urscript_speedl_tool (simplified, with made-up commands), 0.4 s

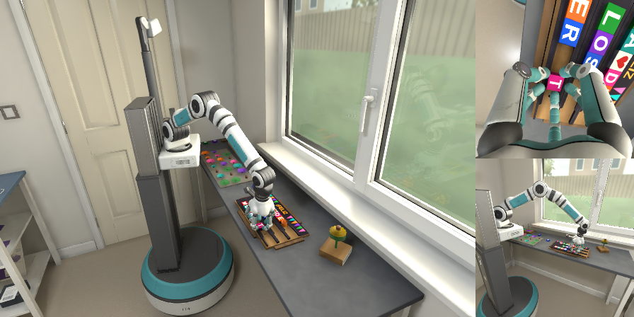R 55 735 917, -6 98 18, 95 11 -29, 38, tips 0 -27 146, 26 -9 147, 16 22 146, -16 22 147, -26 -8 146. Base. Camera 776, -2 42 91, 100 6 0

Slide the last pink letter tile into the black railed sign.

speedl(in_tool([0.091, -0.072, 0.022, 0.00, 0.00, 0.00]), a=5)
rq_move(192)
set_thumb([0.000, -0.002, 0.003])
set_index([0.000, 0.000, 0.000])
set_middle([0.000, 0.003, 0.002])
set_ring([0.000, 0.000, 0.000])
set_little([0.000, 0.000, 0.000])
set_base([0.000, 0.000, 0.000])
